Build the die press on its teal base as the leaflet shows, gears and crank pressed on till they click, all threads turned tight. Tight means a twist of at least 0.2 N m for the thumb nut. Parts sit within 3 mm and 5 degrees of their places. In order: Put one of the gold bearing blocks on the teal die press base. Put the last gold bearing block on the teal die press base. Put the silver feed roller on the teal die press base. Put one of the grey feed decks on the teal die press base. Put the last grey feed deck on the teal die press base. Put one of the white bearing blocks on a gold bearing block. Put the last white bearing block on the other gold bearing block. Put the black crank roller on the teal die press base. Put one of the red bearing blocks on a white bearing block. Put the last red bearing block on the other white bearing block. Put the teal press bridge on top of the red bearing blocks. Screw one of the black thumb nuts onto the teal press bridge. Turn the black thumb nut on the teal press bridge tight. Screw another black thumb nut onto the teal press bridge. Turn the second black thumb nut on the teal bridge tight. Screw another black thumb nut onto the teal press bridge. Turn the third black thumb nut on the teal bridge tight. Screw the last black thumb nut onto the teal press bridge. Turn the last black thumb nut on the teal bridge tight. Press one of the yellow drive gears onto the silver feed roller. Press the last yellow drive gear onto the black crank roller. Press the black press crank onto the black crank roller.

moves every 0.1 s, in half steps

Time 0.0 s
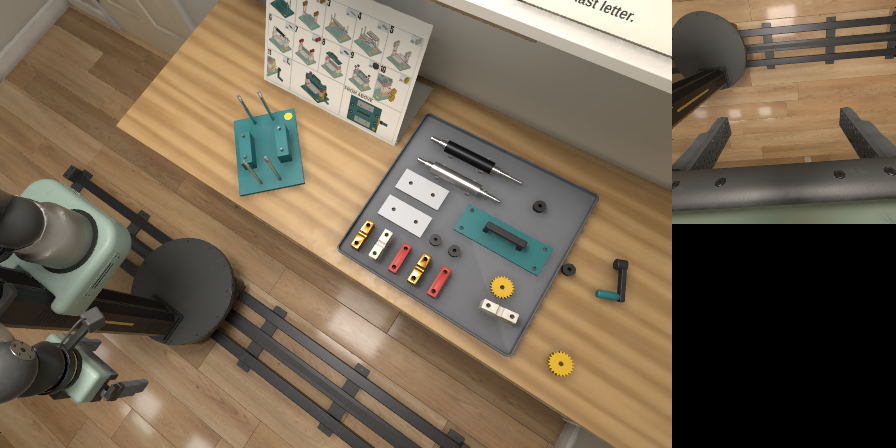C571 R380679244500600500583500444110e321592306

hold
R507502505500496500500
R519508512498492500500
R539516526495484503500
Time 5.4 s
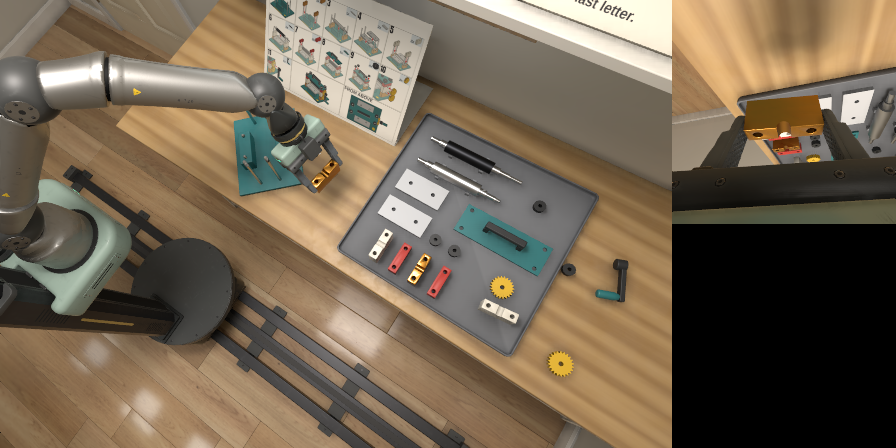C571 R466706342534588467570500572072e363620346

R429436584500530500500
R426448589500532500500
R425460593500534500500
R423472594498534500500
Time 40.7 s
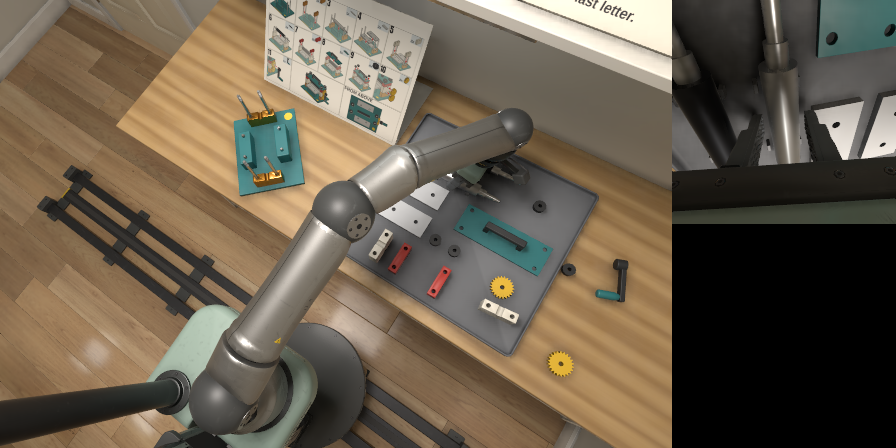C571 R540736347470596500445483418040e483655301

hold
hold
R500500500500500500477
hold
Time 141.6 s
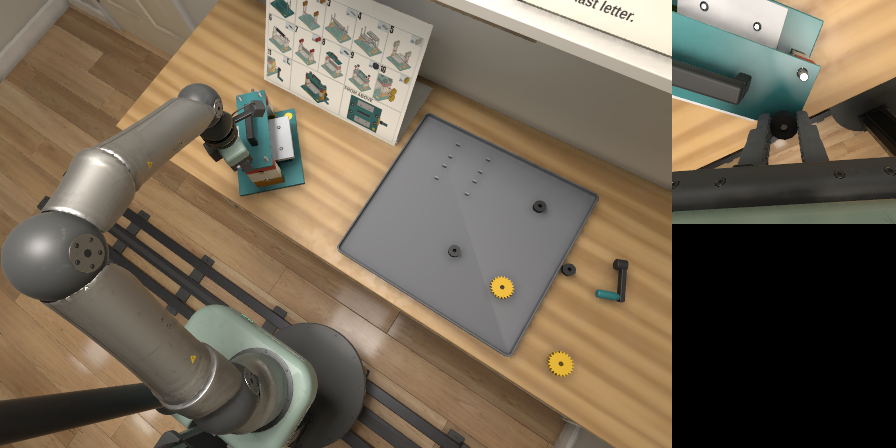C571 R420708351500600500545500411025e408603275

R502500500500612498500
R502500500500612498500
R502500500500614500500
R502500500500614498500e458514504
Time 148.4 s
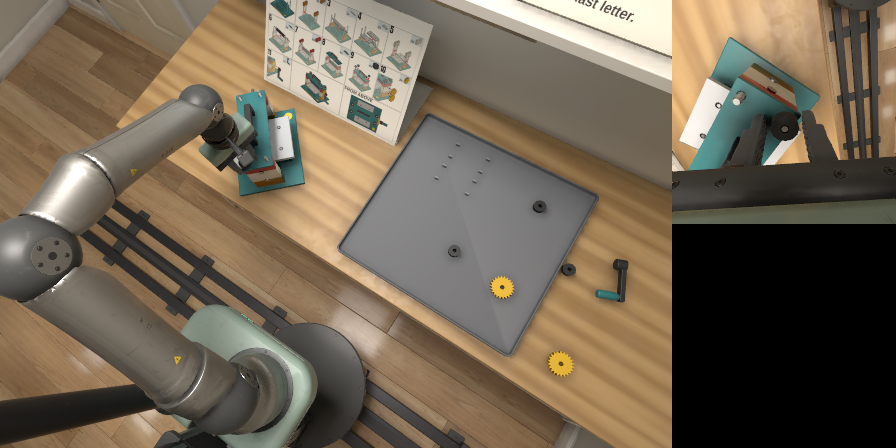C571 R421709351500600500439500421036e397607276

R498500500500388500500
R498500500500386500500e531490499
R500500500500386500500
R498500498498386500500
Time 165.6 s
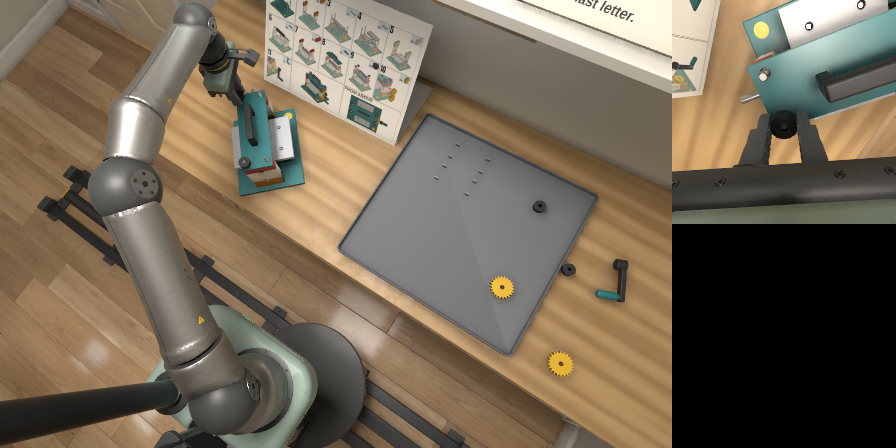C571 R414708395500600500477500403024e404633307

R500502502500612498500e471516500
R500502502500606498500
R500502502500566498500
R500502502500514498511
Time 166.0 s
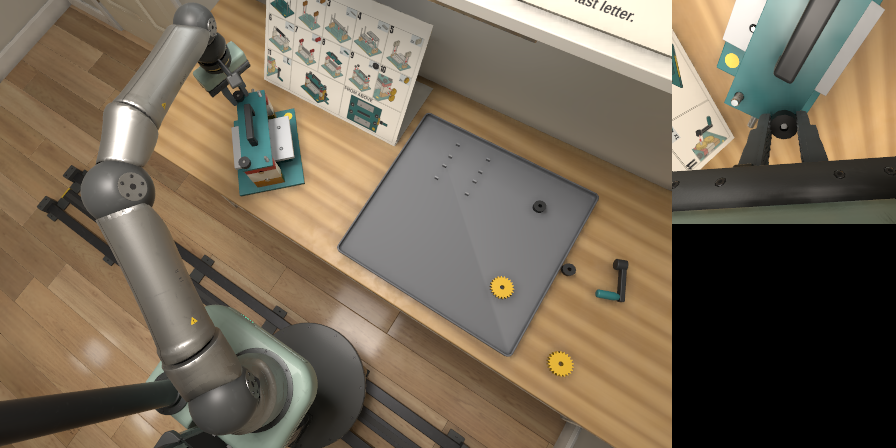C571 R414708395500600500426500433025e400635307

R500502502500454500500
R500502502500408500500
R502498500500390500500
R500498500500386500500
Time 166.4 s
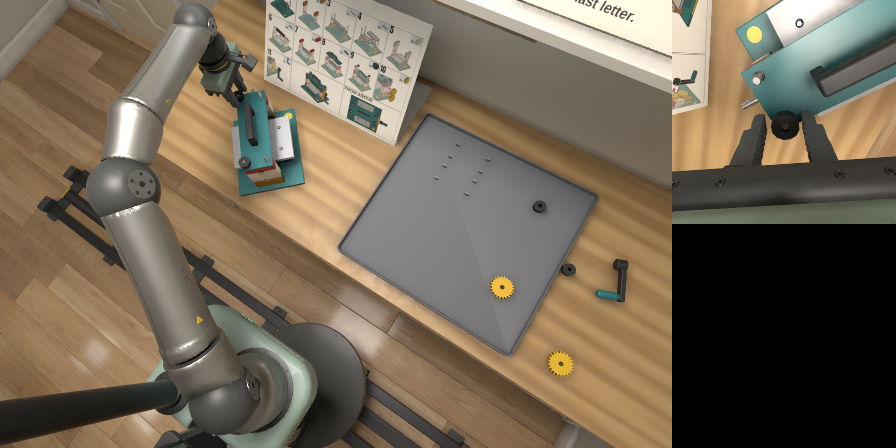C571 R414708395500600500485500401035e403633307

R500500500500386500500
R500500500500388500500
R500500500500388500500e516496500
R500500500500386500500
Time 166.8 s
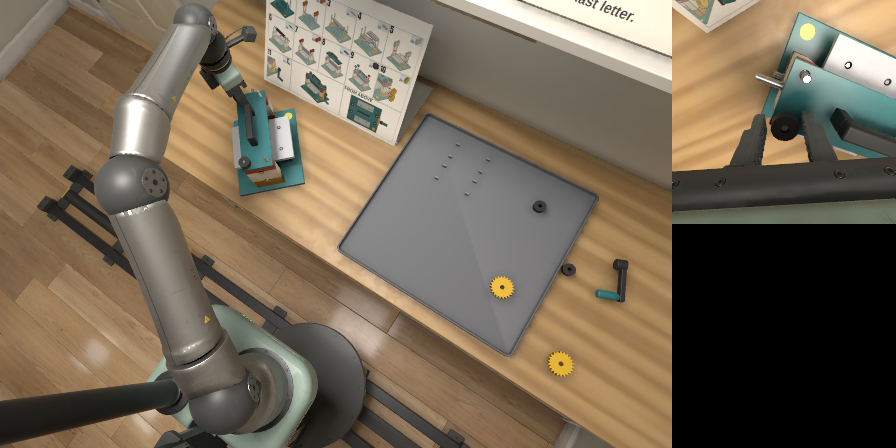C571 R414708395500600500566500425035e408632307

R500500500500386500500
R502498500498388500500
R500500500498388500500
R498502500500388500500
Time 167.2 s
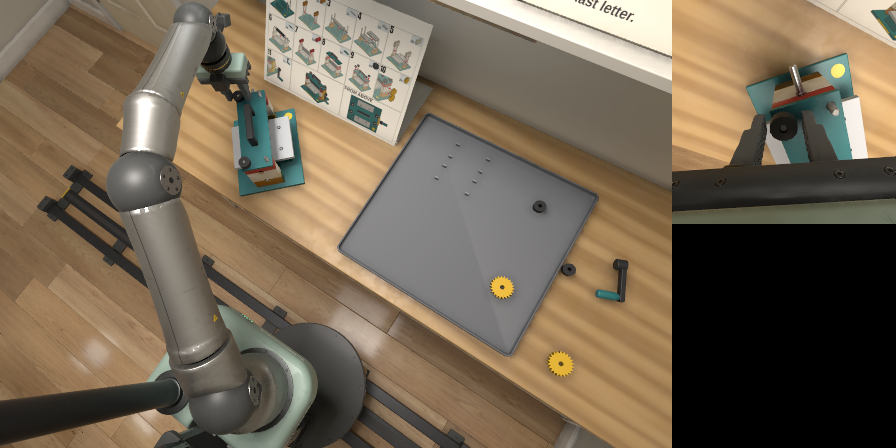C571 R414708395500600500600500502035e413630307

R500500500500388500500
R500500498500388500500
R500500500500386500500e518496500
R500500500500388500500
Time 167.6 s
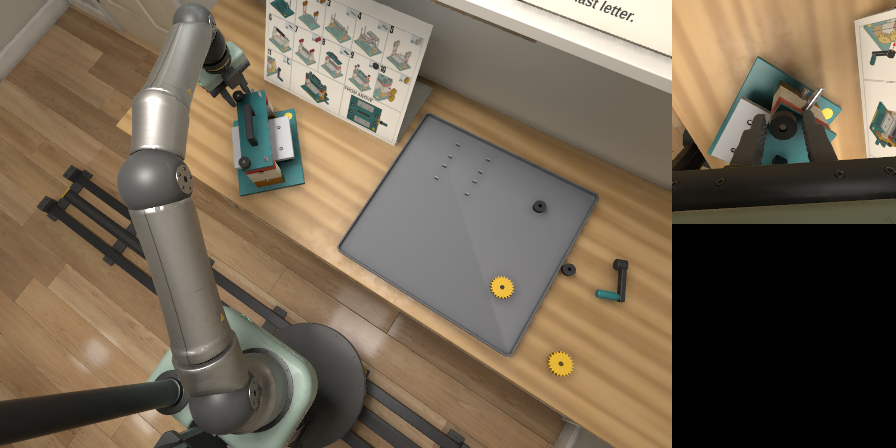C571 R414708395501600500562500578035e418629307

R500500500498388500500
R502500500498386500500
R500500500500388502500
R500500500500388502500
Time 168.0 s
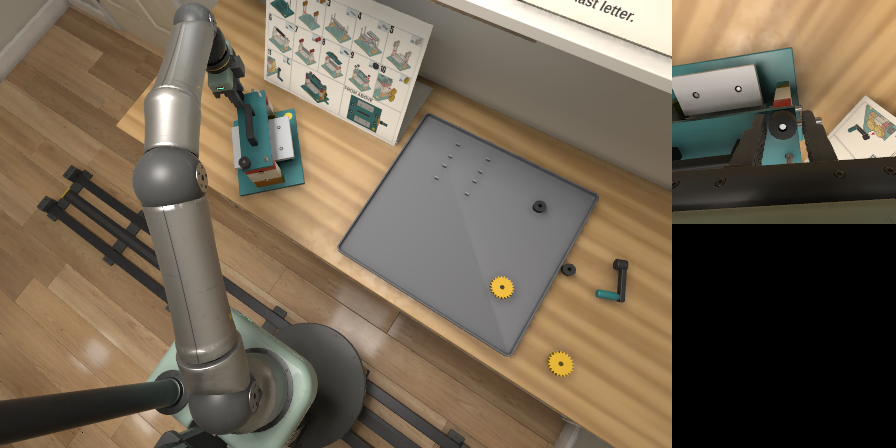C571 R414708395500600500481500598035e424630308

R500500500500388500500
R500500500500388500500e515500501
R500500500500386500500
R498500500500394500500
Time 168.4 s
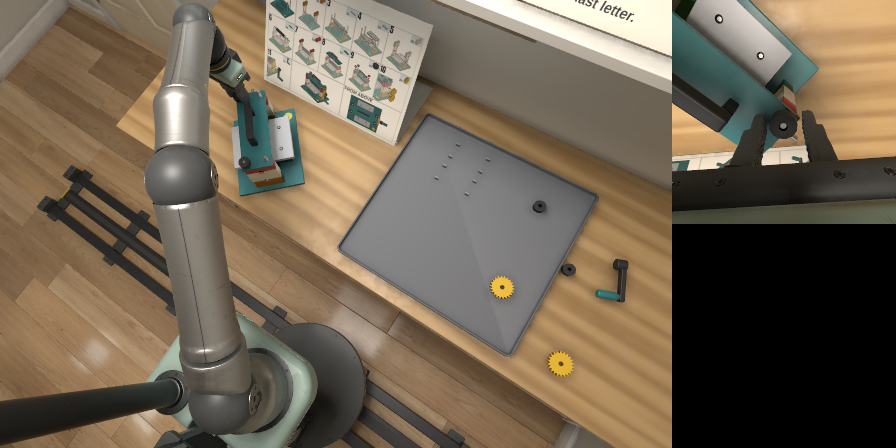C571 R414708395500600500413501549035e428630308

R500500500500436500500
hold
R500500500500498502500
hold
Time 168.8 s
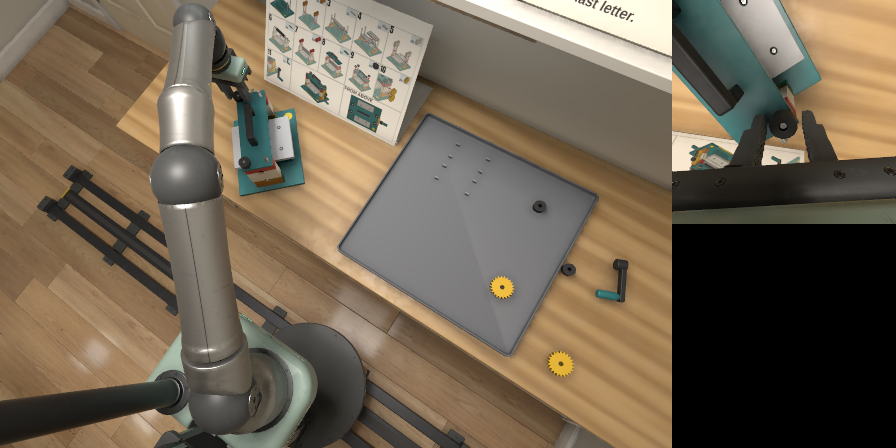C571 R414708395500600500405500532035e430630308

R500500500500500500500
R500500500500500500483
hold
hold
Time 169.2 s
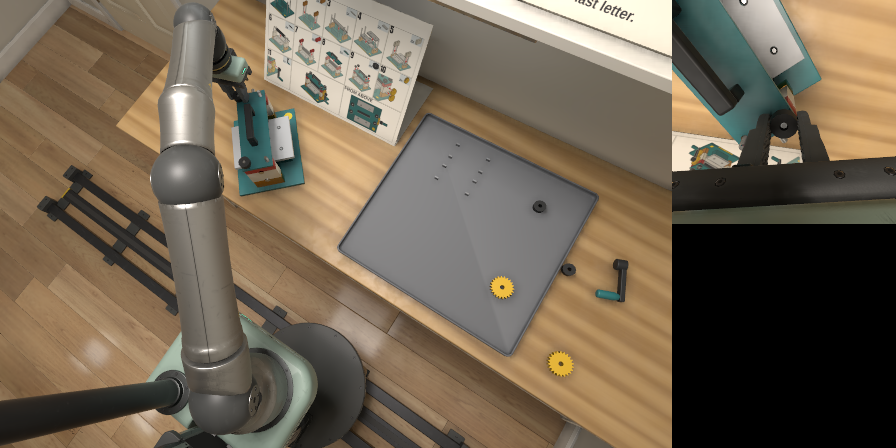C571 R414708395500600500405500532026e430630308

hold
R500500500500508500500
R500500500500548498500
R500500500500592498490
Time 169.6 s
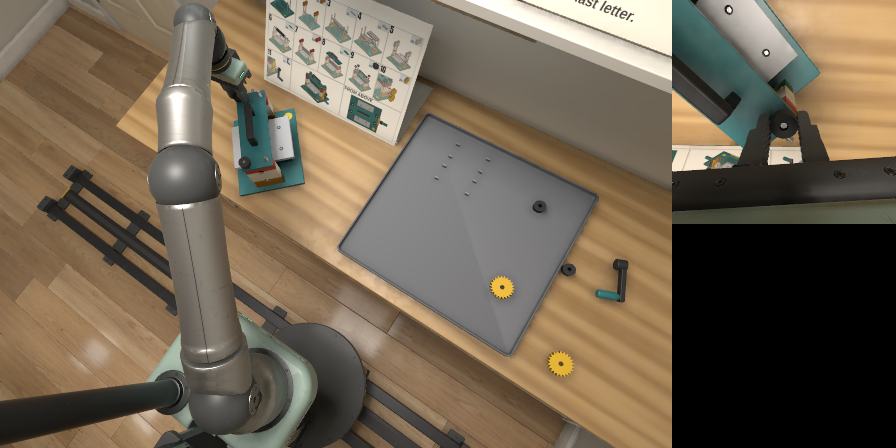C571 R414708395500600500417500555026e429630308

R500502500500610500500
R500502500500612500500
R500502500500612498500
R498502500500612498500
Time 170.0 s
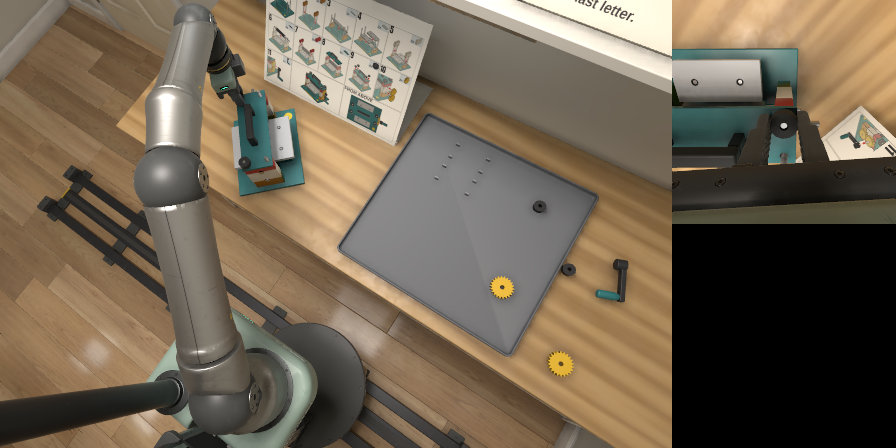C571 R414708395500600500488500599026e424629307

R498502500500614500500
R498502502500614500500
R498502502500612500500e471504500
R498502502500612500500
